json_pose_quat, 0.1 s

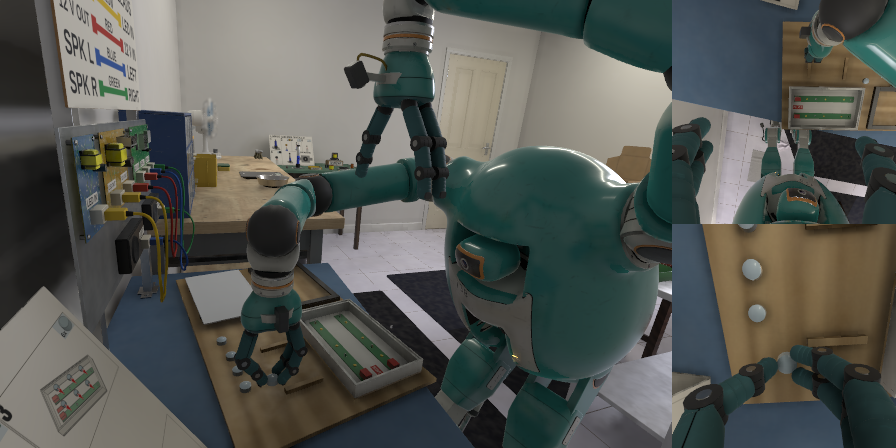R 576 -27 62, 0 0 -100, -100 -3 0, 11, tips 0 -14 145, 12 14 146, -12 14 146. L 438 45 381, 0 0 -100, 0 -100 0, 126, tips 0 75 145, 12 -74 147, -12 -74 147. Base. Camera 732 414 445, -48 -83 -28, -87 48 7
{"right": {"position": [0.576, -0.027, 0.062], "rotation": [0.002, 0.716, -0.698, 0.002], "gripper": 0.011, "thumb": [0.000, -0.014, 0.145], "index": [0.012, 0.014, 0.146], "middle": [-0.012, 0.014, 0.146]}, "left": {"position": [0.438, 0.045, 0.381], "rotation": [0.000, 1.000, 0.000, 0.000], "gripper": 0.126, "thumb": [0.000, 0.075, 0.145], "index": [0.012, -0.074, 0.147], "middle": [-0.012, -0.074, 0.147]}, "base": [0.000, 0.000, 0.000]}

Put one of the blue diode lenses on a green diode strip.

{"right": {"position": [0.529, -0.030, 0.065], "rotation": [0.003, 0.716, -0.698, 0.000], "gripper": 0.009, "index": [0.012, 0.013, 0.146], "middle": [-0.012, 0.013, 0.146]}, "left": {"position": [0.437, 0.044, 0.381]}}
